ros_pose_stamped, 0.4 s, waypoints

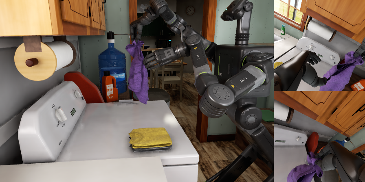R 546 -84 1324, 15 -14 -98, 73 -65 21, 0, tips 15 39 124, 22 52 126, 3 50 125, -12 47 121, -27 49 110. L 469 42 1228, 44 -76 -47, -86 -50 0, 59, tips 15 -10 125, 21 -84 126, 4 -84 125, -12 -85 122, -27 -83 111. Base. Camera 593 1048 1353, -4 -96 -26, -100 5 -2
right_pose: {position: {x: 0.5455, y: -0.0844, z: 1.3240}, orientation: {x: 0.908, y: 0.406, z: 0.042, w: 0.096}}
right_gripper: {position: 0.0000}
right_thumb: {thumb_x: 0.0152, thumb_y: 0.0389, thumb_z: 0.1244}
right_index: {index_x: 0.0223, index_y: 0.0523, index_z: 0.1263}
right_middle: {middle_x: 0.0031, middle_y: 0.0501, middle_z: 0.1248}
right_ring: {ring_x: -0.0123, ring_y: 0.0468, ring_z: 0.1213}
right_little: {little_x: -0.0273, little_y: 0.0486, little_z: 0.1095}
left_pose: {position: {x: 0.4693, y: 0.0420, z: 1.2276}, orientation: {x: 0.743, y: -0.426, z: 0.447, w: 0.258}}
left_gripper: {position: 0.0593}
left_thumb: {thumb_x: 0.0151, thumb_y: -0.0095, thumb_z: 0.1247}
left_index: {index_x: 0.0209, index_y: -0.0838, index_z: 0.1257}
left_middle: {middle_x: 0.0042, middle_y: -0.0839, middle_z: 0.1254}
left_ring: {ring_x: -0.0124, ring_y: -0.0853, ring_z: 0.1216}
left_little: {little_x: -0.0266, little_y: -0.0833, little_z: 0.1108}
base: {forward: 0.0000, left: 0.0000, turn_left: 0.000}

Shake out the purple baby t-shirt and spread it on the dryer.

right_pose: {position: {x: 0.5449, y: -0.0842, z: 1.3242}, orientation: {x: 0.908, y: 0.406, z: 0.042, w: 0.096}}
right_gripper: {position: 0.0005}
right_thumb: {thumb_x: 0.0203, thumb_y: 0.0747, thumb_z: 0.1053}
right_index: {index_x: 0.0186, index_y: 0.0303, index_z: 0.1159}
right_middle: {middle_x: 0.0047, middle_y: 0.0408, middle_z: 0.1196}
right_ring: {ring_x: -0.0123, ring_y: 0.0467, ring_z: 0.1212}
right_little: {little_x: -0.0272, little_y: 0.0486, little_z: 0.1095}
left_pose: {position: {x: 0.4692, y: 0.0421, z: 1.2274}, orientation: {x: 0.743, y: -0.427, z: 0.447, w: 0.258}}
left_thumb: {thumb_x: 0.0152, thumb_y: -0.0092, thumb_z: 0.1247}
left_index: {index_x: 0.0209, index_y: -0.0834, index_z: 0.1257}
left_middle: {middle_x: 0.0041, middle_y: -0.0836, middle_z: 0.1254}
left_ring: {ring_x: -0.0124, ring_y: -0.0851, ring_z: 0.1216}
left_little: {little_x: -0.0276, little_y: -0.0872, little_z: 0.1093}
